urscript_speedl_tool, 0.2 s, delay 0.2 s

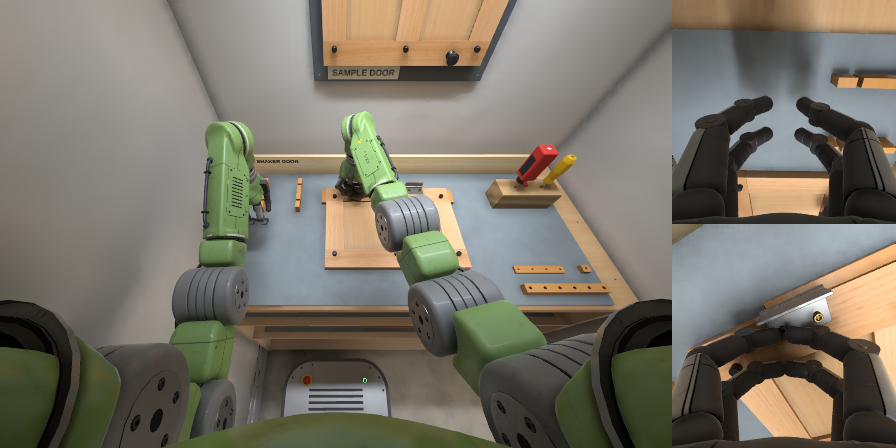R 59 651 559, 0 100 0, 93 0 -38, 3, tips 18 -10 131, 18 9 131, -18 6 130, -18 -6 129. L -219 586 429, 0 100 0, 0 0 100, 22, tips 19 19 146, 18 -19 147, -18 -20 147, -18 20 146. Base. Head 0 56. Camera 689, 0 83 56, 100 0 0

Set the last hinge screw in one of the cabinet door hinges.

speedl(in_tool([0.000, 0.000, 0.000, 0.00, 0.00, 0.00]), a=5) # right
rq_move(251) # right
set_thumb([0.000, -0.018, 0.009]) # right
set_index([0.000, 0.030, 0.017]) # right
set_middle([0.000, 0.015, 0.007]) # right
set_ring([0.000, -0.016, 0.011]) # right
speedl(in_tool([0.000, 0.000, 0.000, 0.00, 0.00, 0.00]), a=5) # left
rq_move(209) # left
set_thumb([0.000, 0.000, 0.000]) # left
set_index([0.000, 0.000, 0.000]) # left
set_middle([0.000, 0.000, 0.000]) # left
set_ring([0.000, 0.000, 0.000]) # left
set_base([0.000, 0.000, 0.00])
set_head([0.00, 0.00])
